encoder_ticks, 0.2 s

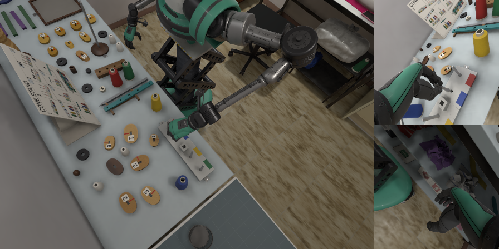R joints -53 12 26 120 42 -54 -38, 114 -367 624, -34 -8 -94, 91 25 -35, 60, tips 15 9 124, 21 84 125, 4 85 125, -12 85 122, -28 86 109. L joints 46 117 -67 127 117 -24 -35, 350 389 880, 0 0 -100, -86 50 0, 0, tips 16 -39 124, 24 -53 125, 6 -55 125, -10 -42 59, -21 -40 54. Torso joints 240. Base. Camera 566 634 1698, -30 -28 -91, -79 61 7
1446,2180,2343,3419,2527,1439,1621,60,15,9,124,21,84,125,4,85,125,-12,85,122,-28,86,109,2567,3374,1289,3492,3380,1777,1645,0,16,-39,124,24,-53,125,6,-55,125,-10,-42,59,-21,-40,54,240,0,0,2048

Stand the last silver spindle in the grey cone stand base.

1446,2179,2344,3419,2527,1439,1621,60,15,10,125,21,85,125,4,85,125,-12,84,122,-28,86,109,2593,3377,1247,3495,3408,1797,1600,0,15,-43,123,23,-52,124,6,-52,124,-10,-41,58,-21,-40,54,240,0,0,2048
